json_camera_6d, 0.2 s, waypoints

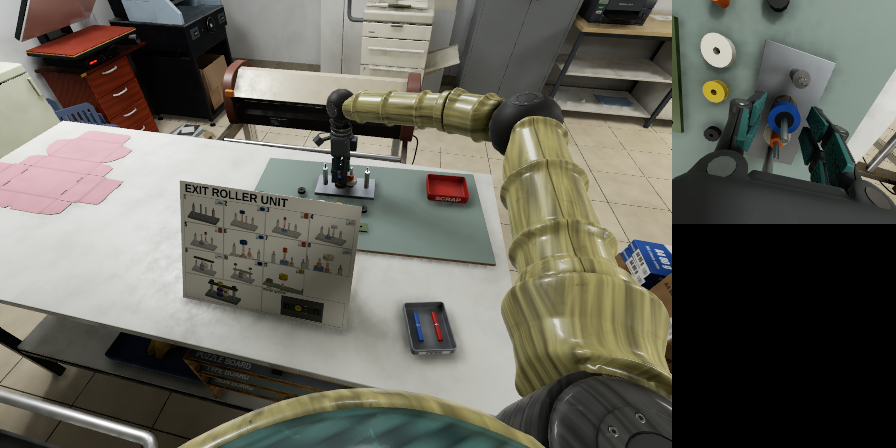R 16 -171 1064, 0 70 71, 14 -71 69, 55. Base. Head -24 46. Camera 720, 0 -70 -72
{"arm": {"position": [0.016, -0.171, 1.064], "rotation": [-0.990, -0.101, 0.098, 0.141, -0.708, 0.692], "gripper": 0.055}, "base": [0.000, 0.000, 0.000], "head": [-0.422, 0.799]}

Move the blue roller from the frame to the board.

{"arm": {"position": [0.016, -0.169, 1.066], "rotation": [-0.990, -0.101, 0.098, 0.141, -0.709, 0.691], "gripper": 0.055}, "base": [0.000, 0.000, 0.000], "head": [-0.420, 0.798]}
